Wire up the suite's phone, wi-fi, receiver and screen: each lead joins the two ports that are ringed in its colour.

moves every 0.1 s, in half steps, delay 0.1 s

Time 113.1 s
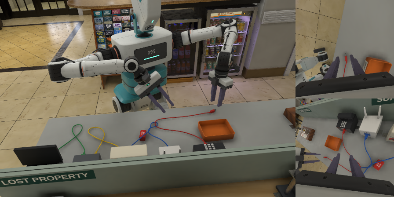C536 R514653436557581489420553472039e400600440 L583679476500600499544499410044e610598545

L500538496
L500546496
L500544496
L499536497
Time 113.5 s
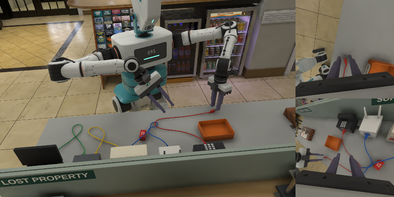C536 R514653436557581489420553472039e400600440 L583688475500600500544500410032e609600543

L499524497
L500514500
hold
L500502500
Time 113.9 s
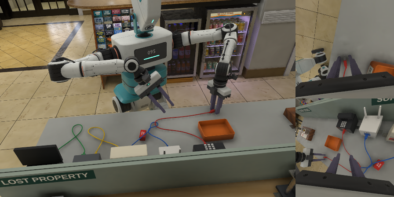C536 R514653436557581489420553472039e400600440 L583692475500600500544500410032e610603542

hold
hold
L500500500500500500468
hold
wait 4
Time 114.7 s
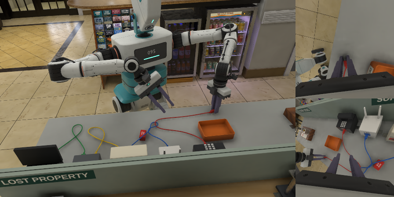C536 R514653436557581489420553472039e400600440 L583693475500600500544500410011e610603542

L500494500
L498484496
L492464491500502500500
L484442484496506500500
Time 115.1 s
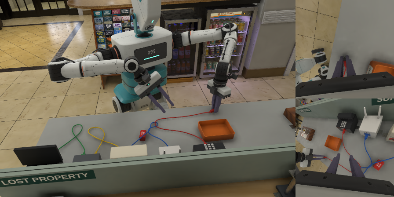C536 R514653436557581489420553472039e400600440 L583690474500600499544500410011e609602542

L471424474490514501500e490464501
L461414464486526501500
L450410455480538502500
L442410448474544506500
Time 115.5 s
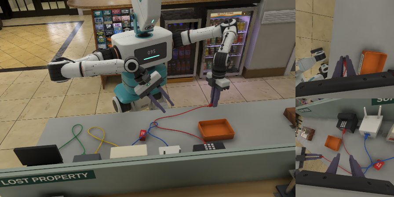C536 R514653436557581489420553472039e400600440 L577676469499600493534493406011e608596542

L437418441472550509500
L431430435470554513500e494496490
R499492497502502497500 L425450430470560517500e496510479
R501474494505502491500 L417466423468564521500e496528466
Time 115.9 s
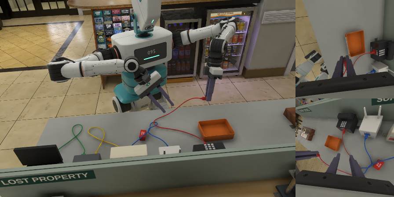C536 R514653436557581489420553472039e400600440 L564658457487596475499475403011e606593540

R508454491509504484500 L413480418470568524500e493548448
R516440484514508476500 L411486414471570527500e482558430
R522446482514508476500 L413490418474568529500e469562420
R529472486510504483500 L419490424480562528500
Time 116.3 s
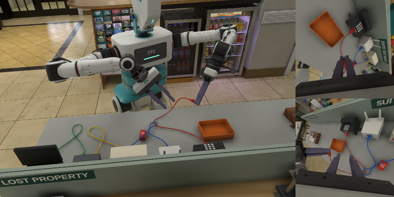C536 R516642433568573492427566480039e396602442 L543652437452583470457449426011e601605524

R530496492504502489500 L436492438484552523500
R525510496 L457494459488536516500
R514510499 L476496477492520509500
R506504501
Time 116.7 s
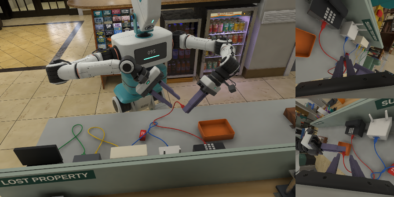C536 R521641431573568493431571483039e398602440 L531650426433572482444435448011e592613511

hold
hold
L500500500
hold
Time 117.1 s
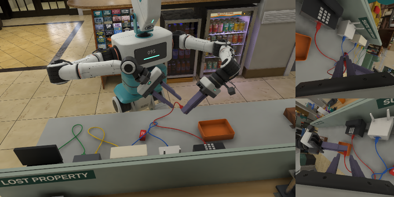C536 R522642432573568493432571483039e398602440 L530650425431571483444434450011e590614509

R504506500
R513514498502500501500
R521522496501498503500
R527528497
R527526497499500502500
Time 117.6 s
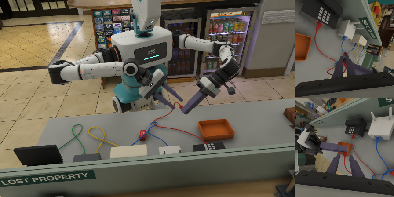C536 R525644431572569494431570483039e401603439 L530650425432571483444434450011e590613509

R520520498
R513512498500500500500
hold
hold
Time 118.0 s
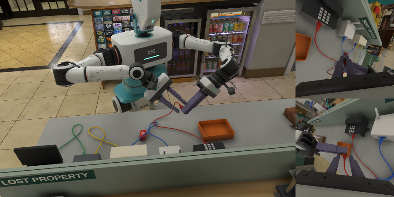C536 R529649431571570494430570483039e406603437 L530650425432571483444434450011e590613509

R499500502500500500461
hold
hold
hold
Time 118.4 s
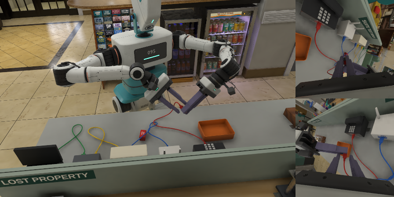C536 R529649431571570494430570483037e406603437 L530650425432571483444434450011e590613509

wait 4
L500500500500500500517
hold
hold
hold
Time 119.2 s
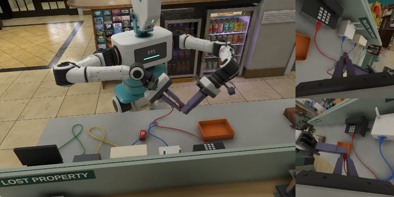C536 R529649431571570494430570482014e406603437 L530650425432571483444434450011e590614509

hold
hold
L506496501
L514486503
L525482505496498500500
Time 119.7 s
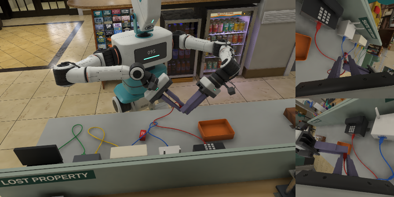C536 R529649431571570494430570483014e406603437 L530650425432571483444434450028e590613509

L538486506491492500500
R493500496498502503500 L545508505483484497500e550504554
R478502490495506509500e494484506 L546540503472476496500e565520581
R454508480487510518500e487474511 L536552502470474497500e556530583
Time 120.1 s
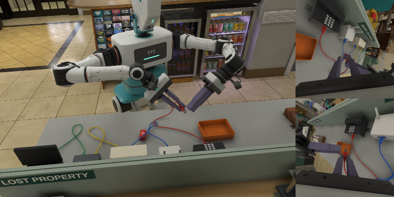C536 R529649430571570493430569483014e406603437 L537648426434570474446431452028e597613516

R427514470480516530500 L522546501476480498500e540528562
R405518460476522537500 L510530499485488498500
R393520453472524541500 L505514499494494499500
R391530454472522546500
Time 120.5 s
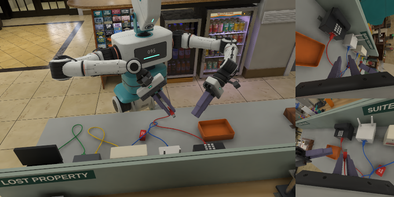C536 R514652424554580476416552483014e402597440 L543657426441565452451424457028e606619530

R396542457473518544500
R405558460474516541500e509494500
R415574463479514536500e515502495
R431584468482510531500e521516487
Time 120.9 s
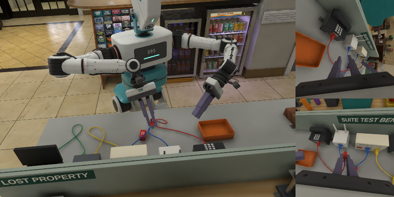C536 R492661415523585453403520489014e402595441 L543658426441565451452424457028e607619530

R451586470487506523500e523524483
R469578473492504514500
R485562478496502507500
R494542483498500503500
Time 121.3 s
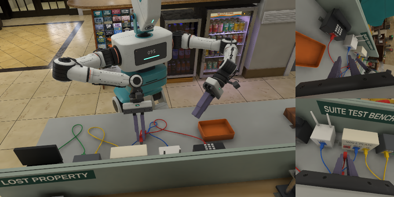C536 R480678408505583444400502493014e406599438 L543658426441565451452424457028e607619530

R500522488
R501510494
hold
hold
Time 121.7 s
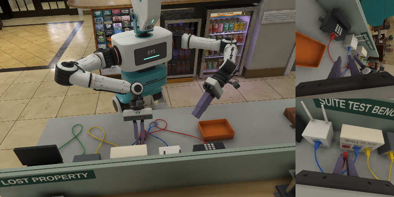C536 R480685405504582443400500493014e407602436 L543658426441565451451424457028e606619530

hold
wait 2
R500500496
R501500489
R502500485
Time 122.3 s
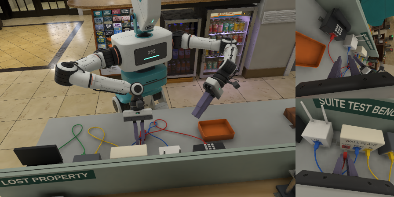C536 R480685405504582443400500493014e407602436 L543658426441565451452424457028e607619530

R501500482
R500500479
R502500476
R502500471
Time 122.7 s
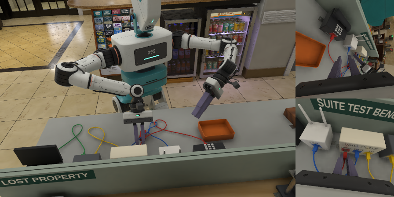C536 R480685401504583444400500493014e407603436 L543658426441565451452424457028e606619530

R502500469497500501500
R503500467e503496499
R502500464e507496499 L499502497
hold
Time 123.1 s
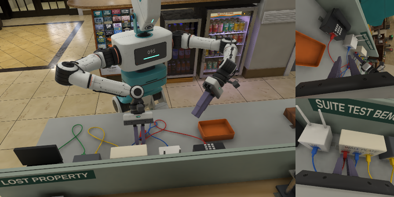C536 R480685399503583445400500493014e408602436 L543657427441565451451424457028e606619530

R502500464494500499500
R501500473
R500500484
R499500493497500498500
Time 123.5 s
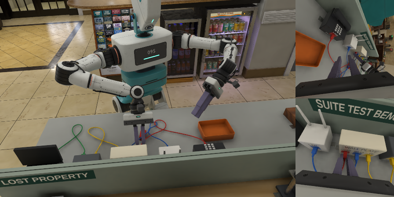C536 R480685399503583444400500493014e408602436 L543658426441565451452424457028e606619530

R499500502498500499500
R500500504
hold
hold
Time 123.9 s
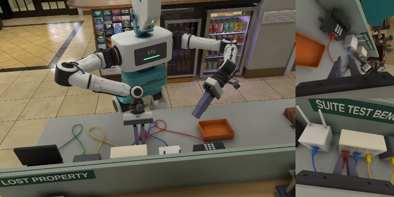C536 R480685399504582443400500493014e407602436 L543658426441565451452424457028e606619530

R498498503500500500514
hold
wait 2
R501500503
hold
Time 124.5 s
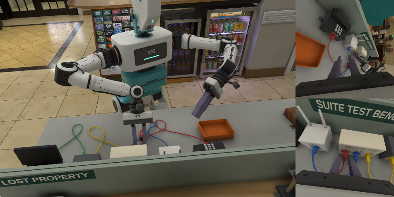C536 R480685400504582443400500493028e407602436 L543658426441565451451424457028e606619530

R500498504 L496498507501500498512
R499490511 L490496517506500494500
R497476521502500501500 L482492536510500487500e499460502
R495460534504500500500 L470486557516500479500e496438502
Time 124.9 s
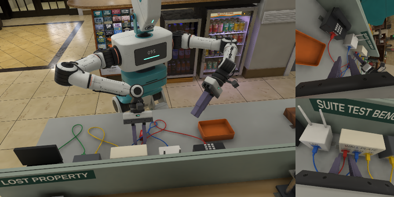C536 R480684401504582443400500493028e407602437 L542658428443567453450426456028e607618530

R488440541509500500512 L460482569521500475500
R481420542515500502500 L457482575521500475500
R472410537521502503500e460464530 L466488564519500479500
R470406533526500503500e462466531 L478492543513500485500
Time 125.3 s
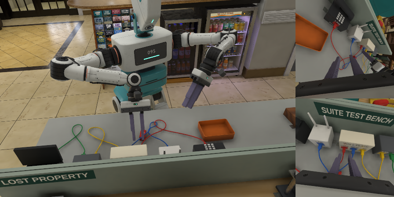C536 R477669410503587451400500493034e400595442 L534654444457582464438443446040e604602530

R473418526524500502500e470476524 L486496524508500491500
R480442519518500501500
R490468510511500501500 L499500502
L500500500502500501500
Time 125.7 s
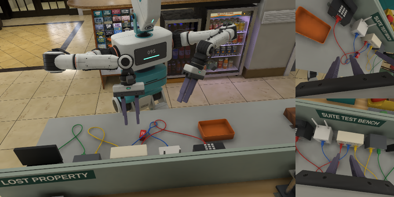C536 R472654415503593463400500493040e395592445 L531653448462587467435450443040e603599529

R500498500
hold
hold
hold
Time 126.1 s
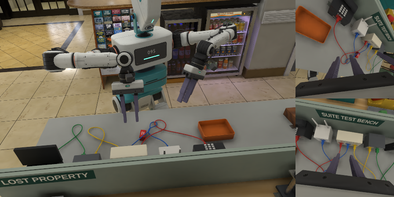C536 R471653416502594465400500493040e395591446 L531653448462587468435450442040e603599529

hold
hold
hold
hold
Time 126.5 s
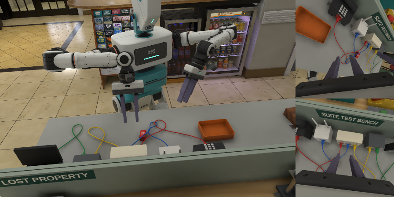C536 R471653416502594465400500493040e395591446 L531653448462587468435450442040e603599529

hold
hold
hold
hold
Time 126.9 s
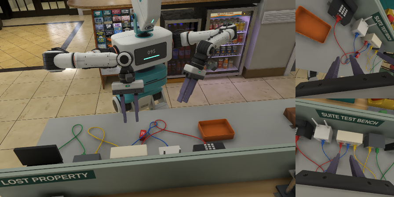C536 R471653416502594465400500493040e395591446 L531653448462587468435450442040e603599529

done
